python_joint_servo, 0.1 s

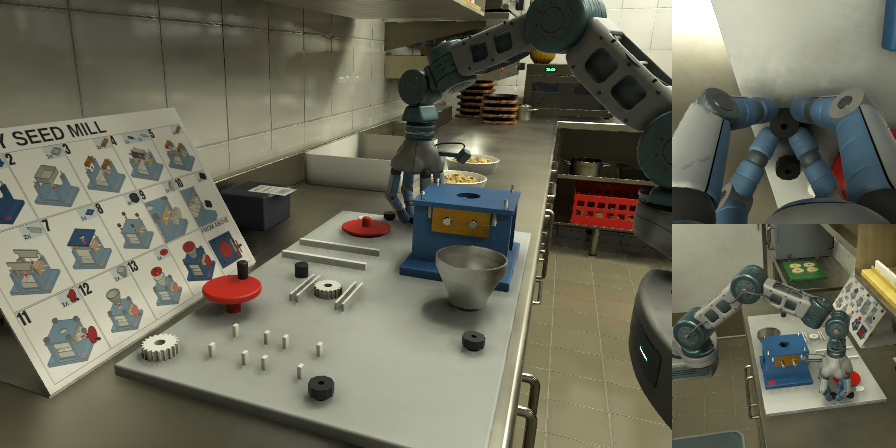R joints 70 -46 42 78 0 61 -57, 546 -344 885, 0 0 -100, 83 56 0, 21, tips 0 -20 158, 21 0 158, 0 20 158, -20 0 158. Torso joints 573. Base. Camera 308 717 1199, 35 -89 -30, -93 -37 1
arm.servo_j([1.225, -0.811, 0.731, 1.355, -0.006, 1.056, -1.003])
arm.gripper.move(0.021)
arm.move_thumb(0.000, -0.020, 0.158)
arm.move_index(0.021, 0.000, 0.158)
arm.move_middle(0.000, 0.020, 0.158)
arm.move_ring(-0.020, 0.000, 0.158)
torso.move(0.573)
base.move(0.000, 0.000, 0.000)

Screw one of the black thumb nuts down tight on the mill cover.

arm.gripper.move(0.004)
arm.move_thumb(0.000, -0.002, 0.148)
arm.move_index(-0.006, 0.000, 0.142)
arm.move_middle(0.000, -0.008, 0.142)
arm.move_ring(0.006, 0.000, 0.142)
